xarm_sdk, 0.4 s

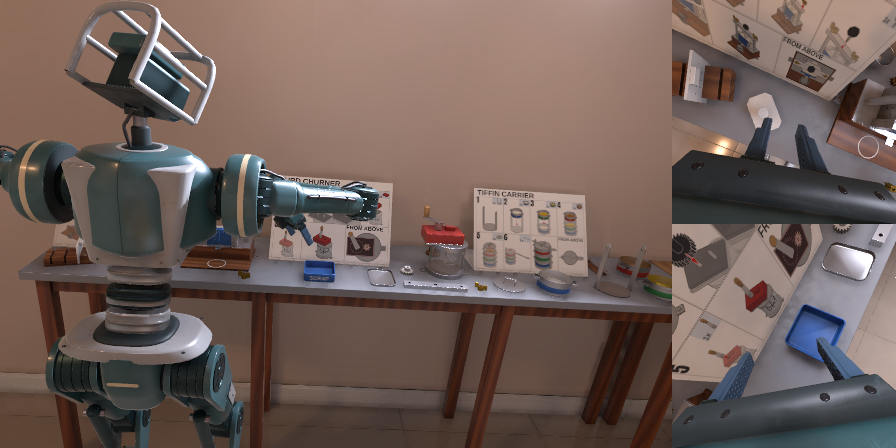R 453 -321 125, 33 -41 -85, -77 -63 1, 88. L 414 192 142, 39 7 -92, 21 -98 1, 34. Base. Camera -921 -374 690, 94 -4 -35, -1 -100 8
right.set_servo_cartesian([452.6, -321.0, 125.0, 179.6, -31.7, -50.6])
right.set_gripper_position(678)
left.set_servo_cartesian([414.0, 191.7, 141.9, 179.3, -23.4, 12.2])
left.set_gripper_position(259)
base.move(0.0, 0.0, 0.0)

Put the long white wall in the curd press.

right.set_servo_cartesian([452.5, -320.9, 125.1, 179.6, -31.7, -50.6])
left.set_servo_cartesian([416.0, 290.7, 137.4, 179.6, -21.7, 15.9])
base.move(0.0, -0.2, 0.0)
